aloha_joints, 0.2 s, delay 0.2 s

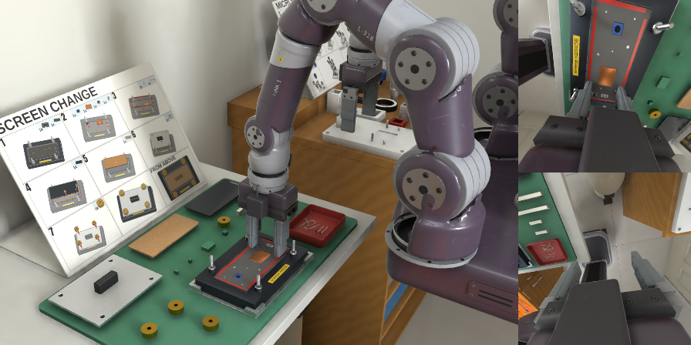R joints 0 -1 21 120 0 40 0, 345 -187 176, 0 0 -100, 0 -100 0, 94. L joints -6 13 38 110 -1 18 98, 358 156 47, 0 1 -100, 100 1 0, 45. Torso joints 687. Base. Camera -127 947 682, 47 -75 -47, -84 -54 1
[-0.112, 0.226, 0.671, 1.926, -0.015, 0.321, 1.709, 0.48, -0.006, -0.014, 0.365, 2.097, -0.001, 0.695, 0.007, 1.00, 0.687, 0.000, 0.000, 0.000]

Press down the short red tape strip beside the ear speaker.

[-0.145, 0.223, 0.665, 1.924, -0.014, 0.333, 1.741, 0.18, -0.006, -0.014, 0.365, 2.096, -0.001, 0.695, 0.007, 1.00, 0.687, 0.000, 0.000, 0.000]
